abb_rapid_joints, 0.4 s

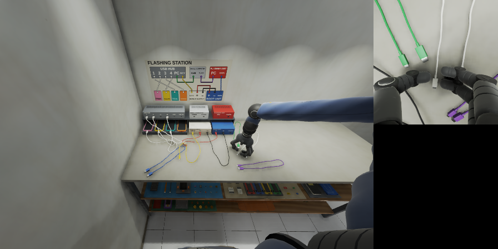R joints 97 64 -122 107 -64 -5 -87, 649 -492 3, 0 -1 -100, -79 -62 0, 19, tips 0 -22 159, 15 20 160, -15 20 160. Torso joints 752. Base. Camera 140 -21 758, 76 -11 -65, -15 -99 0
MoveAbsJ [97.3,63.8,-122.5,106.9,-64.4,-4.9,-86.9], vmax, fine, tool0;
g_MoveTo 19.0;
Set_thumb [0.0,-21.5,158.6];
Set_index [15.2,19.7,159.7];
Set_middle [-15.2,20.3,160.3];
Set_torso [752.5];
Set_base [0.0,0.0,0.0];

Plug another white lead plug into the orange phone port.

MoveAbsJ [97.2,64.0,-122.5,106.8,-64.3,-4.7,-87.7], vmax, fine, tool0;
g_MoveTo 19.1;
Set_thumb [0.0,-21.6,158.6];
Set_index [15.2,20.0,159.9];
Set_middle [-15.2,20.6,160.4];
Set_base [0.1,0.0,0.0];
